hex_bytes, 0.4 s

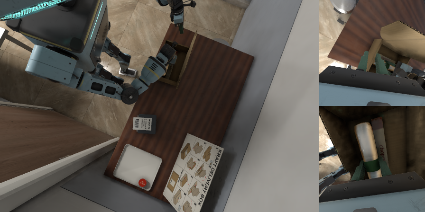R 54 1087 392, 3 99 11, 95 1 -32, 38. L 138 968 549, 28 90 -34, -8 -33 -94, 22. Base. Camera 1127, 0 100 9, 100 0 0

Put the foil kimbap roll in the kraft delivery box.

7EE7FC889800800800B1B800800800800800800CD5800800800
